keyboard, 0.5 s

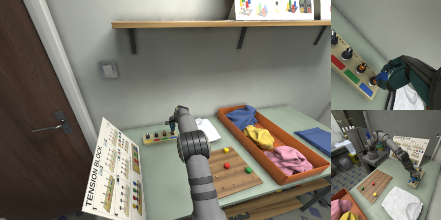R 47 592 678, 0 100 -1, -23 1 97, 20, tips 12 23 104, 20 55 105, 5 56 105. Base. Camera 1483, 0 56 83, 100 0 0

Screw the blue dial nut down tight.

> a1 r1 w2 e51 x14
